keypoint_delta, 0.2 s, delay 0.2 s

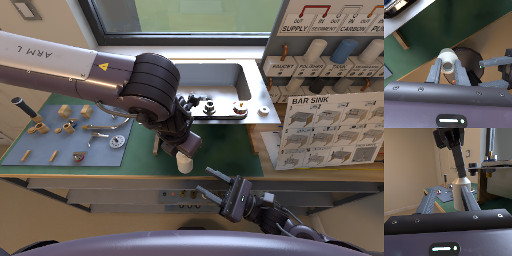R 36 463 163, -87 -19 46, 47 0 88, 50. L -23 430 240, 12 98 17, 80 0 -60, 25. Base. Head 0 53. Camera 647, 0 80 60, 100 0 0

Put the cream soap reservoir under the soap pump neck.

R499500500500500500500500500 L499500500480500515520500485 B496476500
